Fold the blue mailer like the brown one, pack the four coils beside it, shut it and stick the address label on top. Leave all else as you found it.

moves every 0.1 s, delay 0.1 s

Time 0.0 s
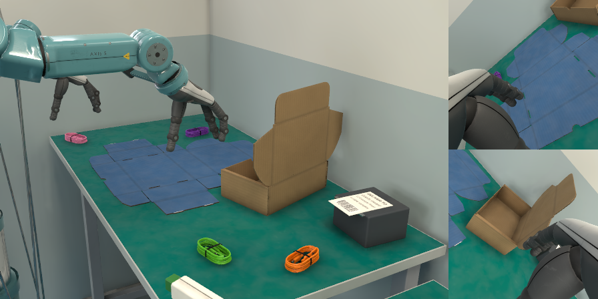C521 R487588496500600500578500562096t515488623i521606624m504606625e407532444 L405594568500600500422500438096t515512623i521394624m504394625e318550582

hold
Le505499511
Le514498527
Le521495537
Le524491538
Le526488536
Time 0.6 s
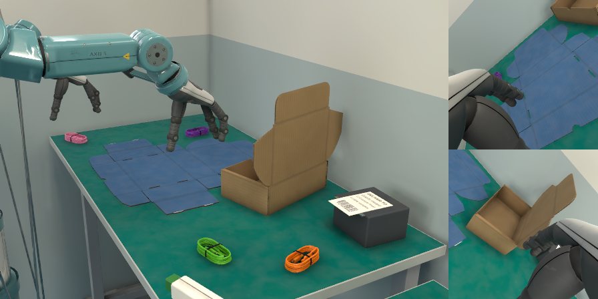C521 R487588496500600500578500562096t515488623i521606624m504606625e407532444 L405594568500600500422500438096t515512623i521394624m504394625e325548595

Le528485533
Le529483530
Le531481526
Le531478523
Le532476520
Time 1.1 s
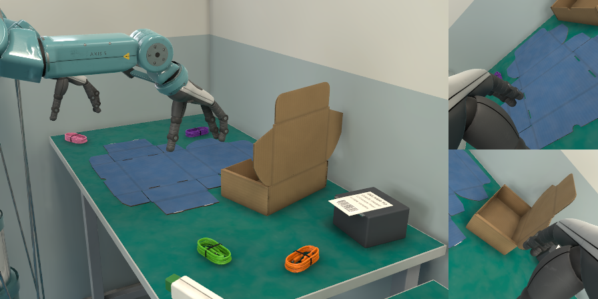C521 R487588496500600500578500562096t515488623i521606624m504606625e407532444 L405594568500600500422501438096t515512623i521394624m504394625e341538610

Le533474516
Le533473512
Le529474508
hold
hold
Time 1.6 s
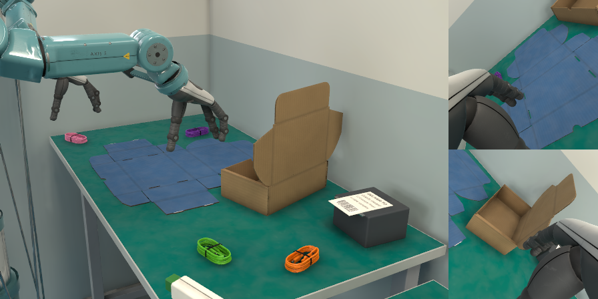C521 R487588496500600500578500562096t515488623i521606624m504606625e407532444 L405594568500600500422500438096t515512623i521394624m504394625e354527616

hold
Re504494494 L500500500
Re512482484
Re518473479
Re521469480
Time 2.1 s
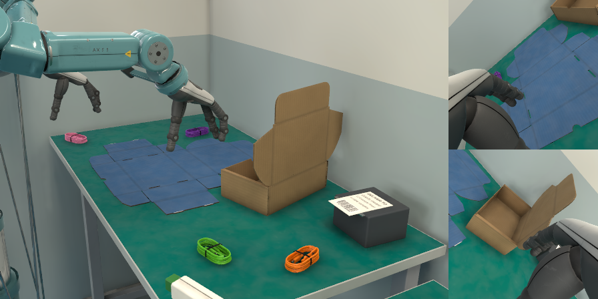C521 R487588496500600500578500562096t515488623i521606624m504606625e409529441 L405594568500600500422500438096t515512623i521394624m504394625e355526616

R500500500e522469484
Re523469487
Re522470491
Re521471494
Re518476497
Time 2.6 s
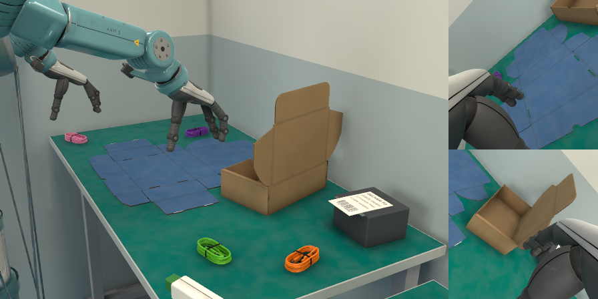C521 R487588496500600500578500562096t515488623i521606624m504606625e421513434 L405594568500600500422500438096t515512623i521394624m504394625e355526616

hold
hold
hold
hold
B498498496
B491491485
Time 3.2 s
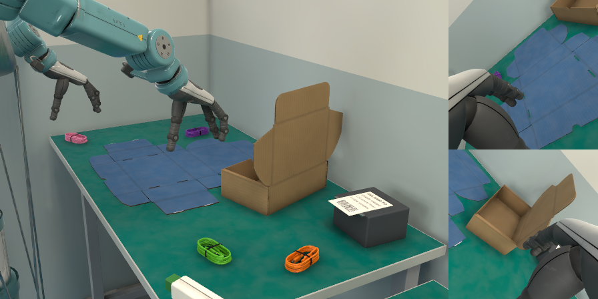C521 R487588496500600500578500562096t515488623i521606624m504606625e425507433 L405594568500600500421500438096t515512623i521394624m504394625e355526616

B481481470
B471472455
B463465443
B458461435
B455459431
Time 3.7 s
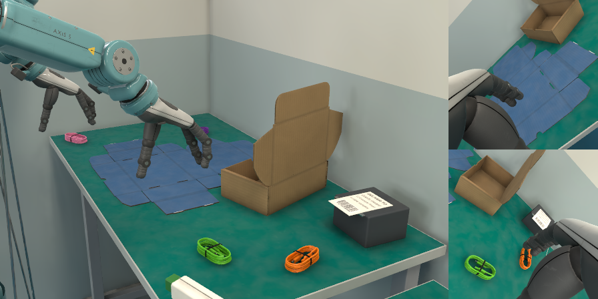C521 R476588455500600500587500549096t515488623i521606624m504606625e409507407 L407594538500600500413500451096t515512623i521394624m504394625e363526598

B455459431
B459462435
B464467443
B472473455
B481481470
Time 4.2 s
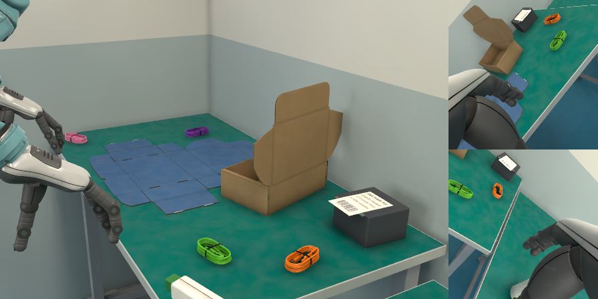C521 R447588396500600500596500527096t515488623i521606624m504606625e369507364 L399594493500600500404500473096t515512623i521394624m504394625e372526560

B491491485
hold
hold
hold
hold
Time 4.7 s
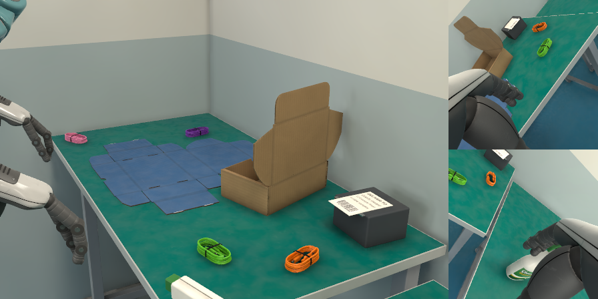C521 R442588388500600500597500523096t515488623i521606624m504606625e359507356 L398594487500600500403500477096t515512623i521394624m504394625e372526552

hold
hold
hold
hold
R500503500 L500503499e489513503
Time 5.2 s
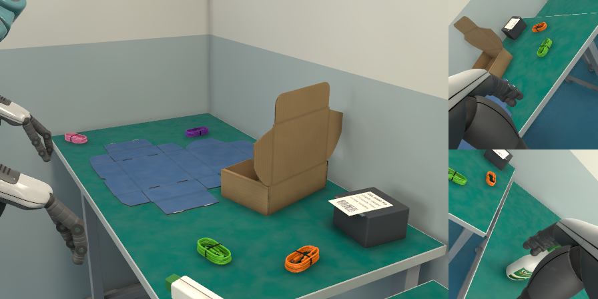C521 R441588388500600500597500523096t515488623i521606624m504606625e359507356 L398594487500600500403500477096t515512623i521394624m504394625e372526552

R500510499e500510500 L500510499e473533505
R500518500e500517500 L499518501e463548504
R500524501e500523501 L500524501e460551500
R500527500e500525502 L500527500e461547496
R500523499e500522501 L500524500e469539495
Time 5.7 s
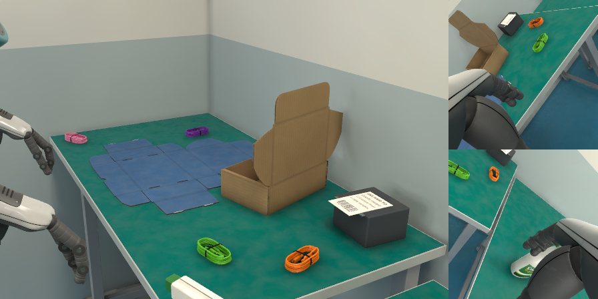C521 R441597388500600500597500523096t515488623i521606624m504606625e359514356 L397603486499600500403499477096t515512623i521394624m504394625e359543552

R500520500e501519500 L500520500e475534495
R500519500e501519499 L500519500e475533493
R500519500e500520499 L500520500e470534489
R500515500e500517498 L500516500e468533486
R500508500e501509498 L500508499e469525484
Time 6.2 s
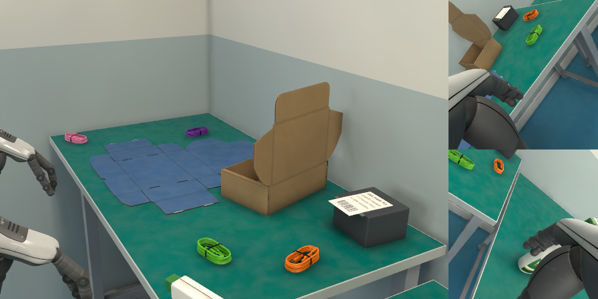C521 R441608387500600500597500523096t515488623i521606624m504606625e359526356 L397614487500600500403500477096t515512623i521394624m504394625e340566547

L500502500e480511489
Le492502496
hold
hold
R499500522500497500500 L499498521
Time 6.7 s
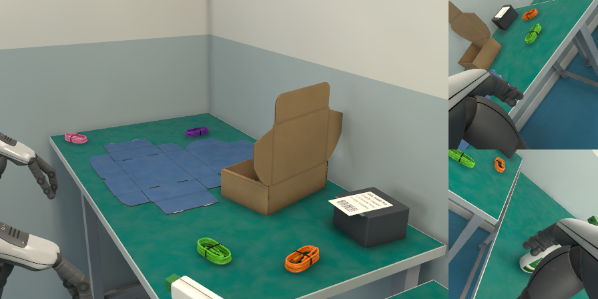C521 R441608387500600500597500523096t515488623i521606624m504606625e359527356 L398615487500600500403500477096t515512623i521394624m504394625e335569544

R498498545501494499500 L497495543500501499500
R498496556501493499500 L496494554
R498496555500493499500 L497494553500501499500e488490548
R498497554501493499500 L498495552501501498500e489486548
R498498554501493499500 L498495552501501498500
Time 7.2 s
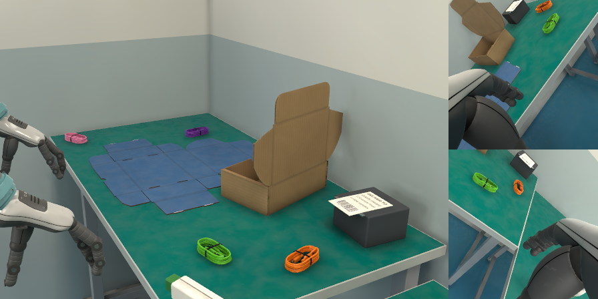C521 R440607411501600501594499533096t515488623i521606624m504606625e360537361 L396612509502600500402502479096t515512623i521394624m504394625e329567562

R498497554501493499500 L496495552
R498497554501493499500 L497494553500501499500
R498497554501493499500 L497494552500501499500
R498498554501493499500 L497494552501501499500e487468542
R497497554501493499500 L497494552501501499500
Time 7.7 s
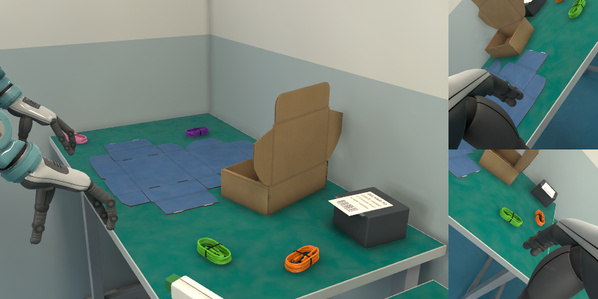C521 R439606440503600502589496545096t515488623i521606624m504606625e364550375 L394609537504600500402504481096t515512623i521394624m504394625e321556586

R497497554501494499500 L497494553500501499500
R498497554501494499500 L497494552500501499500
R498497553501493499500 L497494552500501498500
R498497553501493499500 L497495552
R498497554501493499500 L497495552500501499500
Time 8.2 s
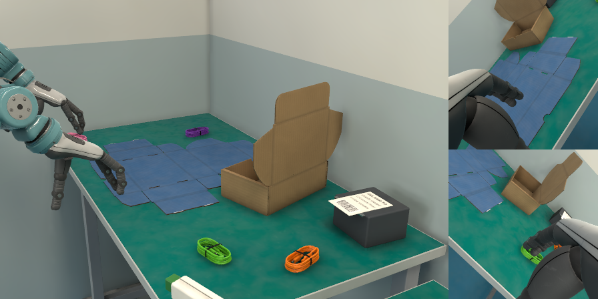C521 R438604471504600504582494556096t515488623i521606624m504606625e372561397 L393606568507600501402507483096t515512623i521394624m504394625e312532606

R498497554501493498500 L497495553501501499500
R498497553501493498500 L497494553
R497497553501493499500 L497494552500501499500
R498497554501493499500 L497494552500501498500
R498497554501493499500 L497494552
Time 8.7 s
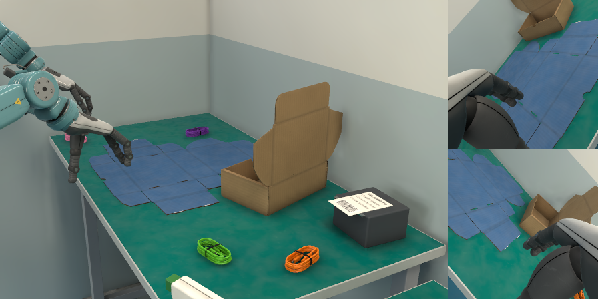C521 R437602500506600506574491567096t515488623i521606624m504606625e379564419 L391603596509600501402509485096t515512623i521394624m504394625e308513613

R497497554501493499500 L497494548501501499500
R497497554501493499500 L498497530
R498497550501494499500 L499499511
R499498531501496499500
hold
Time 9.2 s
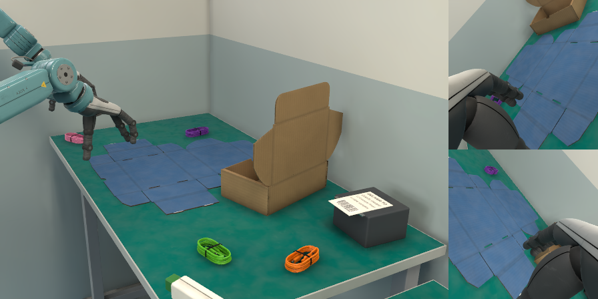C521 R435601525507599508567490574096t515488623i521606624m504606625e383560437 L390601609510599502402510486096t515512623i521394624m504394625e308508614

R500500500
hold
hold
hold
Le497504499
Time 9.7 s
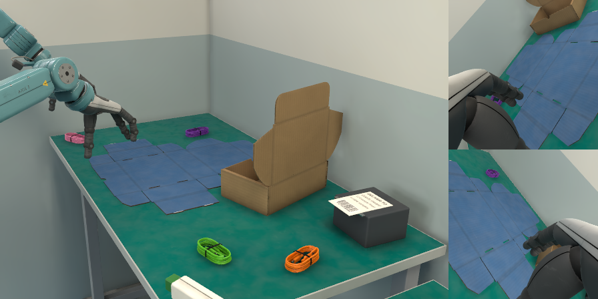C521 R435601526507599508566489574096t515488623i521606624m504606625e383560439 L390601609510599502402510486096t515512623i521394624m504394625e308508614

Le492509497
L500501500
Le491510496
L501500500e489515494
Le487516493
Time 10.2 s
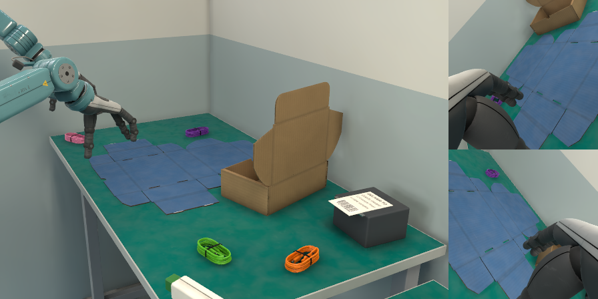C521 R435601526507599508566489574096t515488623i521606624m504606625e383560439 L390601609510599502402510486096t515512623i521394624m504394625e305511613

Le487517492
Le487518491
Le486522488
Le486526485
Le486529482
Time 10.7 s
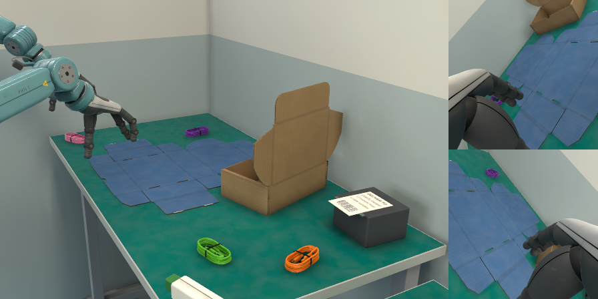C521 R435601526507599508566489574096t515488623i521606624m504606625e383560439 L390601609510599502402510485096t515512623i521394624m504394625e297523607

Le487532479
Le489535475
Le492538471
Le496539467
Le501540463
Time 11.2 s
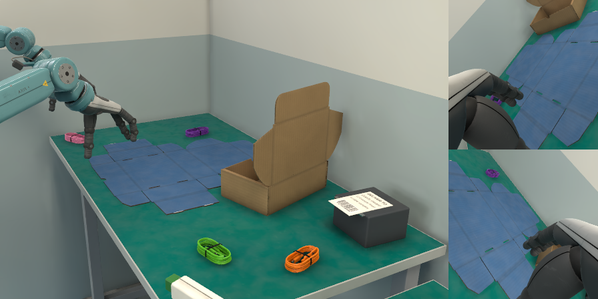C521 R435601526507599508566489574096t515488623i521606624m504606625e383560439 L390601609510599502402510485096t515512623i521394624m504394625e292542593

Le507539461
L501500500500500500500e513537460
L500500500e513527468
Le507513484
hold
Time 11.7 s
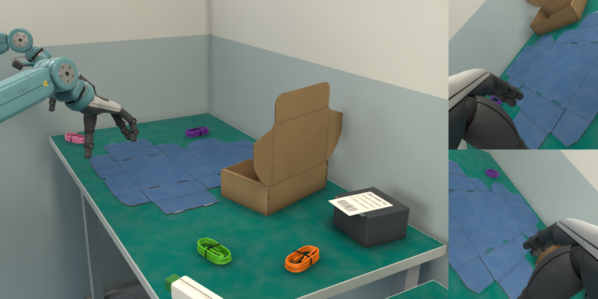C521 R435601525507599508566489574096t515488623i521606624m504606625e383560439 L390601609510599501402510486096t515512623i521394624m504394625e297557576

hold
hold
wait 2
R500499500
Re504503499 Le500504501
Re504506499 L500499500e500506502
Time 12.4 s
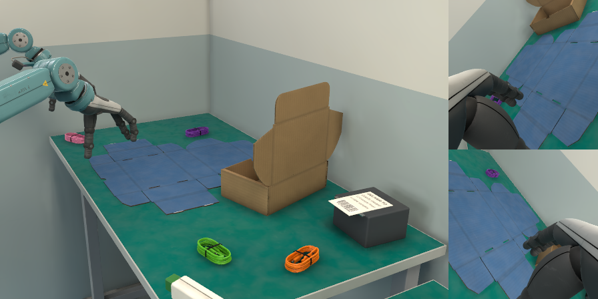C521 R435601526507599508566489574096t515488623i521606624m504606625e384560439 L390601609510599502402510486096t515512623i521394624m504394625e297558576

Re503508499 Le499508502
Re503509500 Le499508503
Re503511500 L500500500e499509503
Re504512501 Le499510504
Re504513501 Le500511505
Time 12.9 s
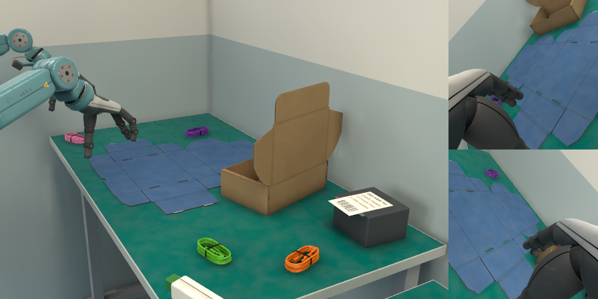C521 R435601525507599508566489574096t515488623i521606624m504606625e385564438 L390601609510599502402510486096t515512623i521394624m504394625e296561577

Re505515501 Le500513505
R500499500e505516502 Le500514506
Re506517502 L500499500e500514506
Re507517503 Le500515507
Re507518504 Le501516507
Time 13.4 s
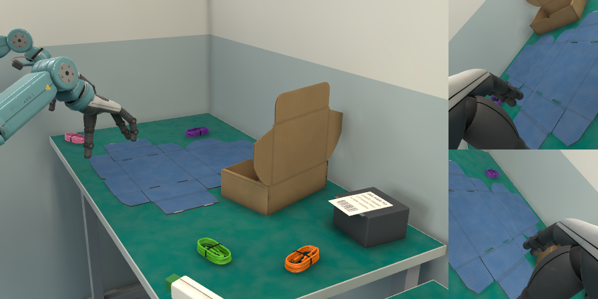C521 R435601525507599508566489574096t515488623i521606624m504606625e388574439 L390601609510599502402510485096t515512623i521394624m504394625e296570581

Re507518504 Le501516508
R500499500e508518505 Le502515508
Re508517505 Le502515508
Re508517506 Le503515508
Re509517506 Le503515508
